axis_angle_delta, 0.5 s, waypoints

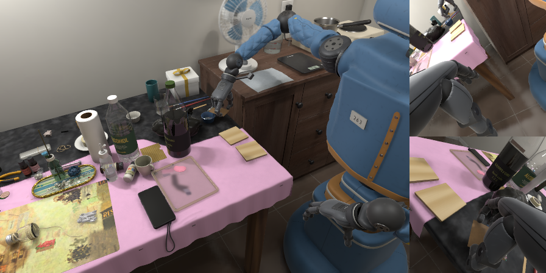R 425 -488 44, -1 6 -100, 94 35 1, 28, tips 17 17 108, 27 77 109, 6 45 66, -13 41 58. L 419 131 -1, 0 0 -100, -9 100 0, 96, tips 17 13 122, 29 -106 123, 6 -107 125, -18 -107 121. Camera 921 400 720, -32 -72 -62, -90 44 -5

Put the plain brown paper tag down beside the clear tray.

right position: 0.1 0.0 -0.5; rotation: -0.64 0.77 0.04 6.0; gripper: 1.3; thumb: 0.0 0.3 -0.1; index: -0.1 -0.5 -0.1; middle: 0.0 0.0 0.0; ring: 0.0 0.0 0.0
left position: 0.0 0.0 0.0; rotation: -0.99 -0.10 -0.03 0.1
